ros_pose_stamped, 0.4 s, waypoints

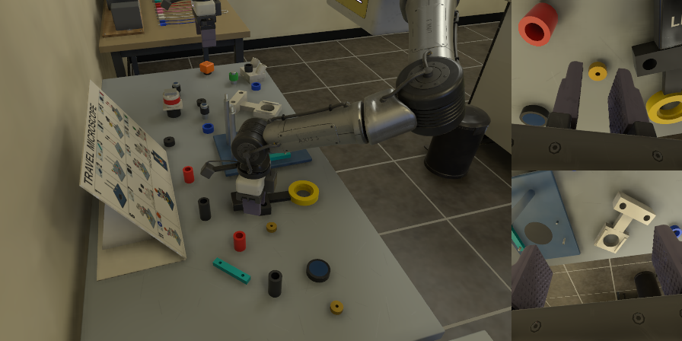R 489 -83 296, 0 0 -100, 0 -100 0, 94. L 485 420 87, -1 0 -100, -51 -86 1, 27. Base. Camera 645 1016 694, -21 -74 -64, -96 27 -1
right_pose: {position: {x: 0.4888, y: -0.0835, z: 0.2963}, orientation: {x: 1.000, y: 0.000, z: 0.000, w: 0.000}}
right_gripper: {position: 0.0940}
left_pose: {position: {x: 0.4848, y: 0.4196, z: 0.0870}, orientation: {x: 0.964, y: -0.267, z: -0.002, w: 0.003}}
left_gripper: {position: 0.0270}
base: {forward: 0.0000, left: 0.0000, turn_left: 0.000}

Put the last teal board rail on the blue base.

right_pose: {position: {x: 0.4886, y: -0.0835, z: 0.2963}, orientation: {x: 1.000, y: 0.000, z: 0.000, w: 0.000}}
left_pose: {position: {x: 0.5438, y: 0.5189, z: 0.0748}, orientation: {x: 0.928, y: -0.373, z: 0.000, w: 0.001}}
